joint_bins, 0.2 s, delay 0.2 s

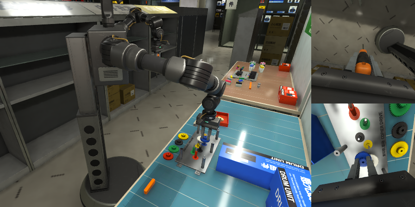R joints 86 45 -114 92 -63 -4 -92, 512 -372 59, 0 0 -100, -74 67 0, 21. L joints 130 57 -125 130 -77 15 114, 400 380 290, 0 0 -100, -69 -72 0, 33. Torso joints 801. Base. Camera 86 -1112 661, 18 87 -45, 98 -19 2

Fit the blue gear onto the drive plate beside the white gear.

128 128 128 128 128 128 128 0 128 128 128 128 128 128 128 3 128 128 128 128
